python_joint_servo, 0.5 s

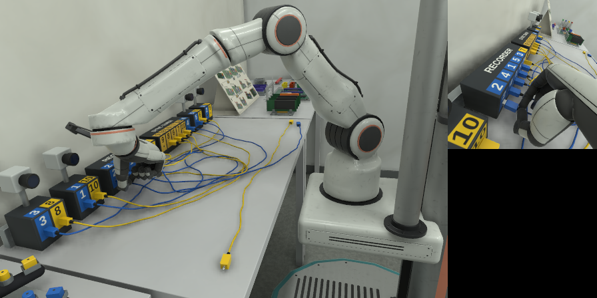R joints -39 32 85 -74 97 121, 644 228 31, 36 -8 -93, 0 -100 8, 0, tips 24 55 155, 26 76 157, 9 61 105, -14 58 93, -30 56 84. Torso joints 344. Base. Camera 86 891 429, 35 -87 -36, -94 -34 -8
arm.servo_j([-0.677, 0.566, 1.488, -1.299, 1.699, 2.105])
arm.gripper.move(0.000)
arm.move_thumb(0.024, 0.055, 0.155)
arm.move_index(0.026, 0.076, 0.157)
arm.move_middle(0.009, 0.061, 0.105)
arm.move_ring(-0.014, 0.058, 0.093)
arm.move_little(-0.030, 0.056, 0.084)
torso.move(0.344)
base.move(0.000, 0.000, 0.000)

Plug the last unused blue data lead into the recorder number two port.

arm.servo_j([-0.671, 0.579, 1.466, -1.302, 1.703, 2.092])
arm.move_thumb(0.028, 0.077, 0.143)
arm.move_index(0.031, 0.055, 0.143)
arm.move_middle(0.009, 0.061, 0.097)
arm.move_ring(-0.014, 0.058, 0.087)
arm.move_little(-0.029, 0.057, 0.078)
